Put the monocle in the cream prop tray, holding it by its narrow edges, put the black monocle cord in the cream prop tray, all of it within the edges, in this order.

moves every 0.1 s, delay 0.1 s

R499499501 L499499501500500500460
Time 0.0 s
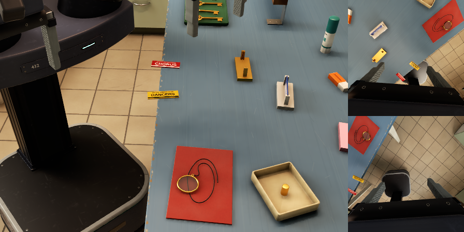C541 R443594375500600500424500435110e378511412 L519601431500600500424500435110e493513499

L497503491500501500460
L494509477500504500460
R500500500 L491515464500506500460
L489517458500507500463
L488517455499508500500
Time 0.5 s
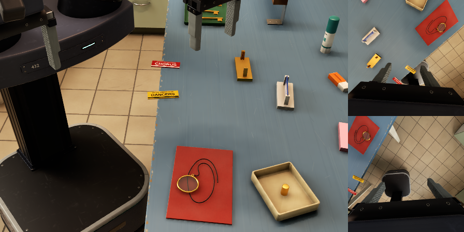C541 R443594375500600500424500435110e378511412 L517606420500600501420500439068e494516491

L488518454499509500500
L489520454499509499500
L489521455500508499500
L489522457500508500500
L489524458499508500500
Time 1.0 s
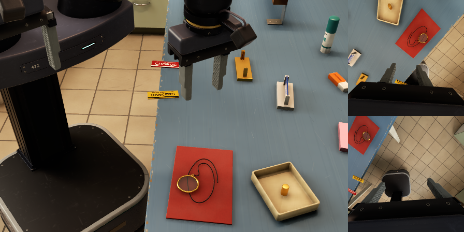C541 R443594375500600500424500435110e378511412 L511617395500600501412501453052e495529469

L490527460499508500500
L491530462499508500500
L492532468499508500500
L494530477499506499500
L497521487
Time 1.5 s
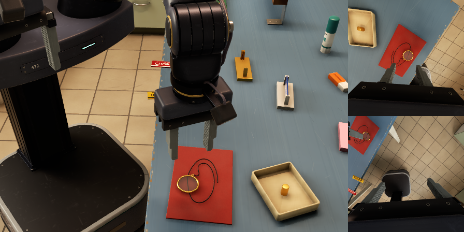C541 R443594375500600500424500435110e378511412 L507633375500600501406500466052e492549450

L499509496499501500500
hold
hold
hold
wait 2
L500498502
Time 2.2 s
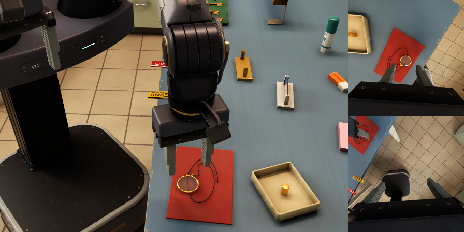C541 R443594375500600500424500435110e378511412 L506637372500600500405500468052e491555446

hold
hold
hold
L500511501500499500500
L500522502500497500500
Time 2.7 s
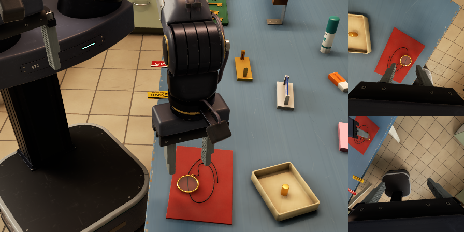C541 R443594375500600500424500435110e378511412 L506637373500600500405500468052e491554446

L500526502
L500521502500498500500
L500516502
L500511501
hold
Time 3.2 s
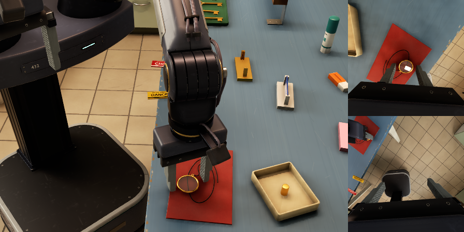C541 R443594375500600500424500435110e378511412 L507648373500600500407500464052e492560444

hold
L500500501500500500497
hold
hold
hold
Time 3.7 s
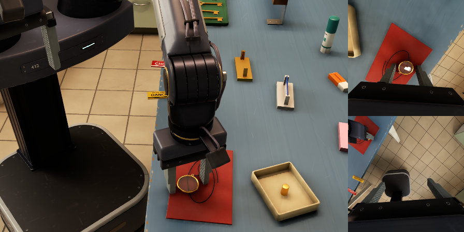C541 R443594375500600500424500435110e378510412 L507649373500600501407500464052e492561444

hold
L500500502499500500497
hold
L500500501500500500497
hold
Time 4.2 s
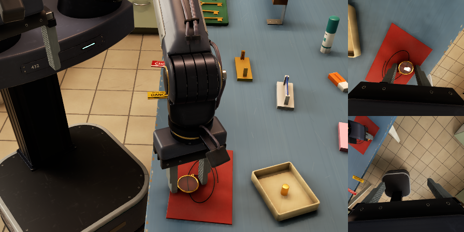C541 R443594375500600500424500435110e378511412 L507649373500600500407500464043e492560444

L499499501500500500497
hold
L500500501500500500497
hold
hold
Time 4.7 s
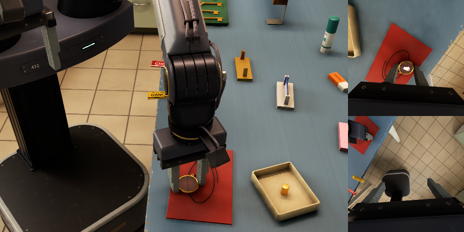C541 R443594375500600500424500435110e378511412 L507649373500600500407500464039e492560444

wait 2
L504487501499500499500
L510474501498501499500
L523467502496501499500
L536471503495501499500
L547479503494501498500
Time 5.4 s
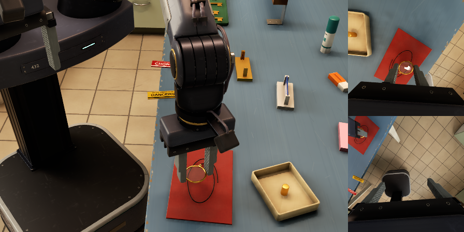C541 R443594375500600500424500435110e378511412 L511641373501600497406500465039e494556447

L551489503494501498500
L553497503494501498500
L550502503494501498500
L542505503495500498500
L532507502496500498500
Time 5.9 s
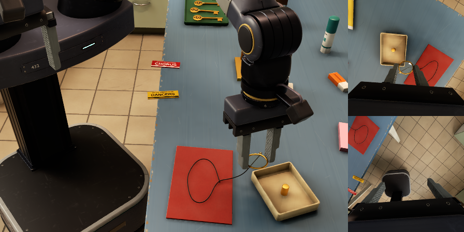C541 R443594375500600500424500435110e378511412 L538636375504599487406500467039e504559452

L517505502
hold
hold
hold
L500507500
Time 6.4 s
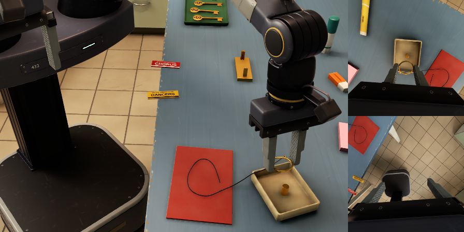C541 R443594375500600500424500435110e378510413 L547638375506598483406500467039e507564453

L499515500
L499518501
L499516501
L499513501
L500510501500500500500
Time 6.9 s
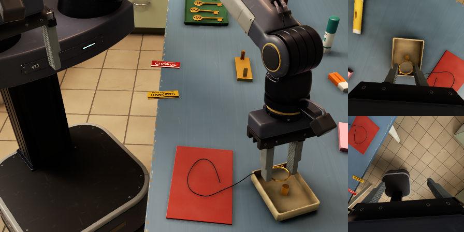C541 R443594375500600500424500435110e378510412 L547645375506598483406500467039e508567452

L499507501
L499504501500500500505
L499501501
hold
hold
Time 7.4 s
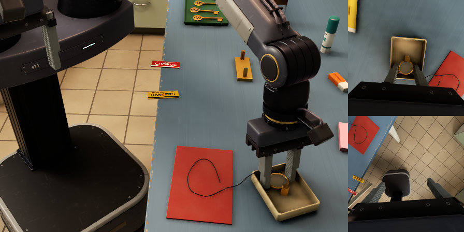C541 R443594375500600500424500435110e378510413 L547649375506598484406500467041e508570452

hold
hold
hold
hold
hold
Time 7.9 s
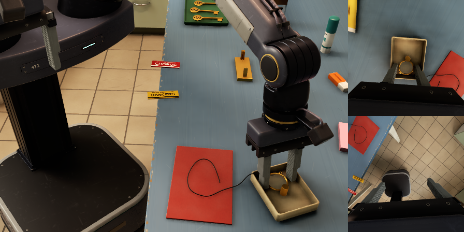C541 R443594375500600500424500435110e378510412 L547649375506598484406500467044e508570452

hold
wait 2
L498485504
L495470507501498501500
L482463511503493502500
L465471516506488503497
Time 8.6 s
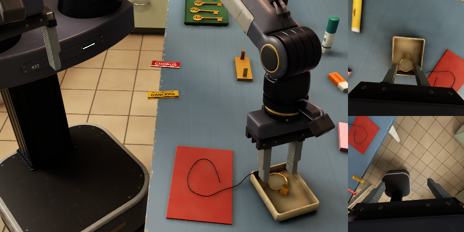C541 R443594375500600500424500435110e378510412 L546643376506599484406500466044e507564453

L453484519508486503500
L449498520508486504500
L454508518507488504500e488485500
L463512515506490503500e492493499
L478509510503494502497
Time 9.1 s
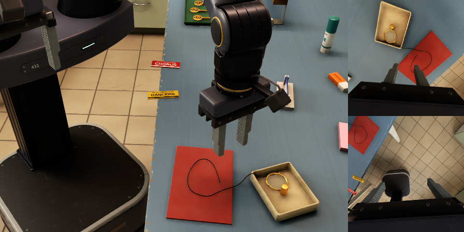C541 R443594375500600500424500435110e378511412 L523637384502600497417500445041e500547455

L491503504501498501500
L500500501500500500497
L500500501500500500500
L500499501500500500497
hold
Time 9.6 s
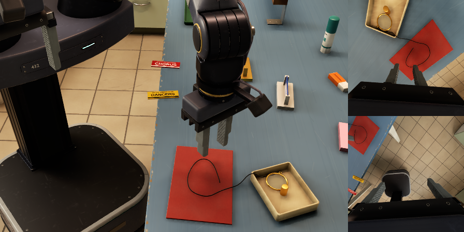C541 R443594375500600500424500435110e378510412 L517639387501600500420500440032e499546455

L500499501500500500497
hold
L500499501500500500497
hold
L500499501500500500497
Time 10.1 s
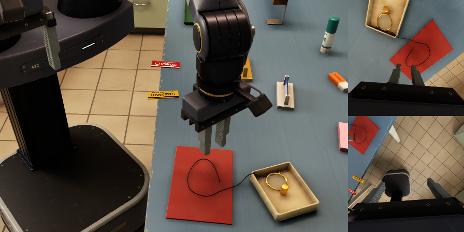C541 R443594375500600500424500435110e378510412 L518639387500600500420501440026e499546455

hold
L499500501500500500497
hold
L500502501500500500496
L500510501
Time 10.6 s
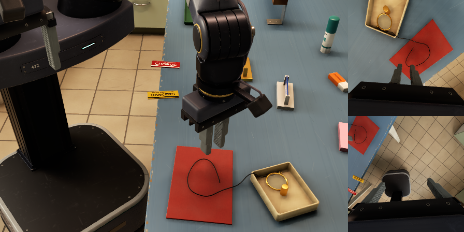C541 R443594375500600500424500435110e378510412 L517639387500600500420501440020e498547455

L500518501499500501500
L499519501
L499516501
L499511501
L500508502
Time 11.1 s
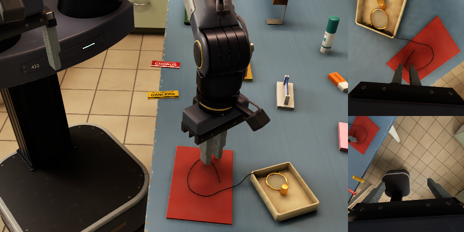C541 R443594375500600500424500435110e378510412 L517647386499600500420499440016e500551453

hold
hold
L500500501500500500494
hold
hold
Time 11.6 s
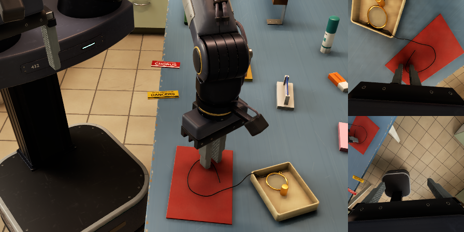C541 R443594375500600500424500435110e378510412 L517649387499600500420499440016e500552453

hold
L499500501500500500497
hold
L499500501500500500497
hold
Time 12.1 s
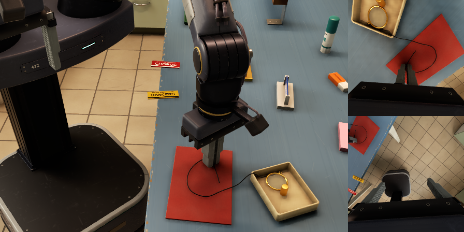C541 R443594375500600500424500435110e378510412 L518649387500600500420500440005e500552453

hold
hold
hold
L504486497499498500500
L508471494497496500500
L511462493494491500500
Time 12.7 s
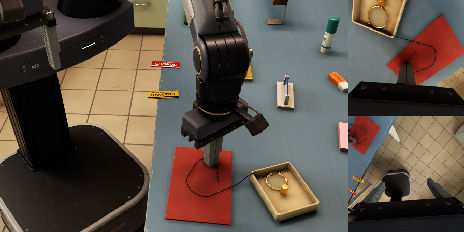C541 R443594375500600500424500435110e378510412 L519646386500600499421499439000e500549454

L511463494492487500500
L512462493491484499500
L512462492491484499500
L512464491491484500500
L514464491490484500500
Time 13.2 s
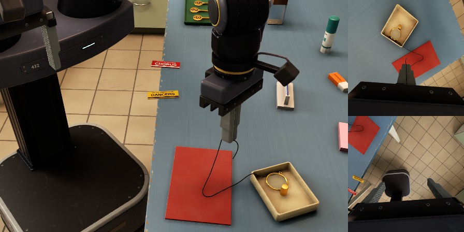C541 R443594375500600500424500435110e378510412 L525626381503599485439490422000e499539461

L515464491490484499500
L516465490491484499500
L516467489491484499500
L517468488491484499500
L519468487490484499500
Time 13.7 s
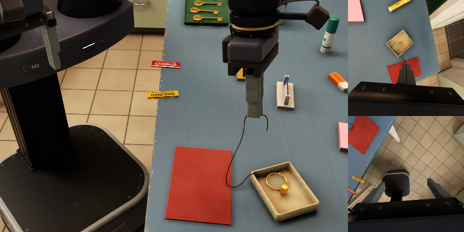C541 R443594375500600500424500435110e378510412 L533609376511595471462477411000e497534464

L521469486490484500500
L523472485491484500500
L523476485491485499500
L521482486493488499500
L518487487494490499500
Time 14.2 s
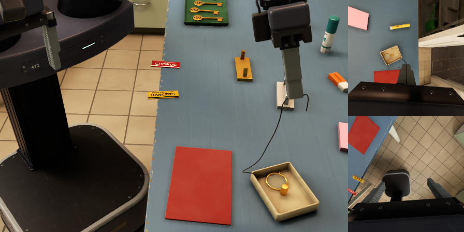C541 R443594375500600500424500435110e378510412 L545594368522589460488462408000e496536462

L511495493
hold
L500499501499500500500
hold
hold
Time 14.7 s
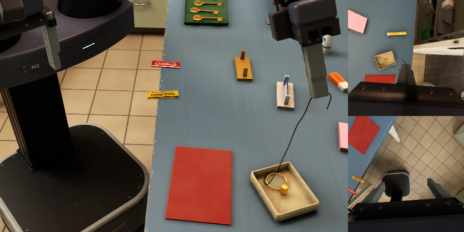C541 R443594375500600500424500435110e378510412 L550591365526587458496457410000e497540459

hold
hold
hold
hold
L500501502500499500500
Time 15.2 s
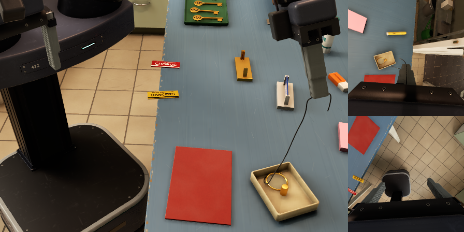C541 R443594375500600500424500435110e378510412 L550591365526587457496457410000e497540459

L500514502500497501500
L499528501501495503500
L499536501501493504500
L500536501500492505500
L500537502500492505500
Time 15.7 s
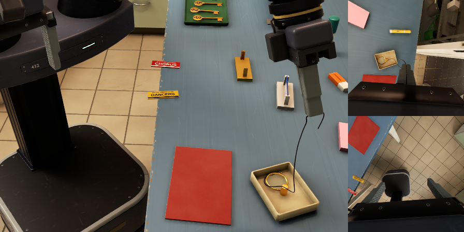C541 R443594375500600500424500435110e378510412 L550603365526588460506458410000e497543456

L499537502500492505500
L499538502500492504500
L500537501500493504500
L500536501501493505500
L501534500500493504500
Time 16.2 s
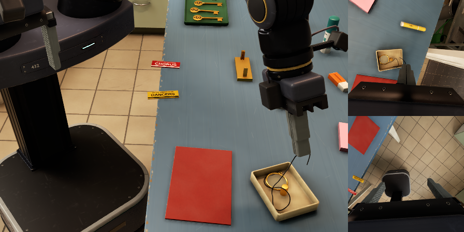C541 R443594375500600500424500435110e378510412 L550622365524590464521459411000e499550453

L503531499500496502500
L506528498500498501500
L506523497
L504520498
L502516499
